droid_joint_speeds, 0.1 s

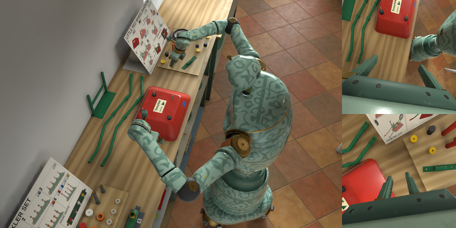R joints 116 62 -102 107 -125 96 31, 543 -329 963, 26 -4 -96, -23 -97 -2, 34. L joints 129 65 -94 99 -92 114 -89, 469 290 1107, 0 -43 -90, -100 1 0, 110. Torso joints 250. Base. Camera 139 1039 2391, 17 -57 -80, -96 -29 0

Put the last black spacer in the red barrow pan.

[-0.06, 0.51, -0.04, -0.18, -0.01, -0.03, -0.39, 0.69, -0.01, -0.01, -0.01, -0.02, 0.00, 0.00, -0.01, 0.00, 0.000, 0.000, 0.000, 0.00]
